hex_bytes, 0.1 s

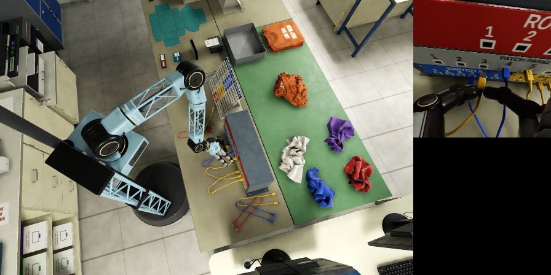R 51 1542 535, 67 72 18, 29 -3 -96, 6, tips 0 -17 159, 30 126 156, 0 12 160, -30 124 157. Camera 1659, -5 93 37, 100 5 0

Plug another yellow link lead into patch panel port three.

8178028188177FF805FFF800800800800800800800800800800800800
